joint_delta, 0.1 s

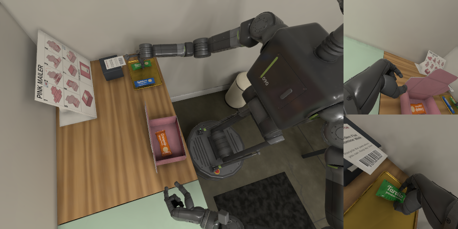R joints 29 34 -10 67 -2 -89 80, 484 -546 824, -1 0 -100, 7 -100 0, 22, tips 15 20 124, 15 71 125, 6 43 72, -10 40 64, -22 40 58. L joints 35 63 -49 98 122 -17 18, 517 215 1006, 14 -92 -37, -99 -15 0, 13, tips 15 -27 124, 15 -66 126, 7 -44 75, -10 -40 66, -22 -39 60. Torso joints 359. Base. Camera 561 227 1665, -17 -40 -90, -96 29 6

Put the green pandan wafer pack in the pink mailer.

R509515506542511454483485t501504500i500497499m500500499r500501498l501500499 L499500500500500500499501t500500500i500500500m500500500r500500501l501500500 B500500500
